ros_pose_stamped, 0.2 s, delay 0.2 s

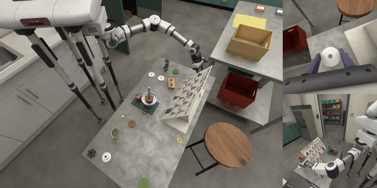R 947 -115 74, 42 -37 -83, -67 -75 0, 57. Base. Camera 477 -847 928, -3 54 -84, 100 -2 -5
pose: {position: {x: 0.9467, y: -0.1147, z: 0.0740}, orientation: {x: 0.894, y: -0.341, z: 0.272, w: 0.104}}
gripper: {position: 0.0568}
base: {forward: 0.0000, left: 0.0000, turn_left: 0.000}

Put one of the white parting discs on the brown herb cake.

pose: {position: {x: 0.8621, y: -0.1051, z: 0.1274}, orientation: {x: 0.860, y: -0.441, z: 0.227, w: 0.120}}
gripper: {position: 0.0484}
base: {forward: 0.0000, left: -0.0001, turn_left: 0.000}
